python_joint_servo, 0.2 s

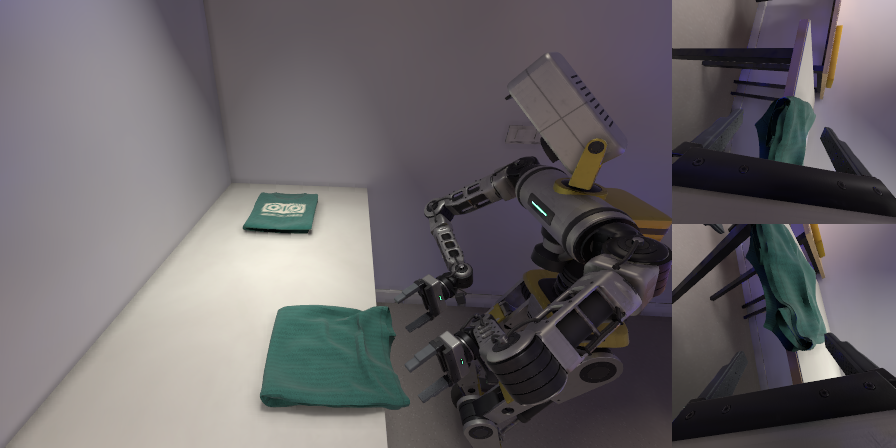R joints 48 24 -103 113 -30 -64 12, 399 55 14, 81 48 -34, 38 1 92, 108. L joints 73 36 -135 123 -1 -114 42, 392 262 14, 80 49 -34, 38 1 92, 108. Torso joints 385. Base. Camera 555 727 685, 6 -86 -50, -100 -8 2
right.servo_j([0.830, 0.426, -1.791, 1.967, -0.531, -1.125, 0.208])
right.gripper.move(0.108)
left.servo_j([1.277, 0.636, -2.353, 2.150, -0.023, -1.997, 0.729])
left.gripper.move(0.108)
torso.move(0.385)
base.move(0.000, 0.000, 0.000)

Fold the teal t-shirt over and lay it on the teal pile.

right.servo_j([0.809, 0.411, -1.803, 1.878, -0.648, -1.088, 0.264])
left.servo_j([1.195, 0.639, -2.303, 2.057, -0.128, -1.989, 0.715])
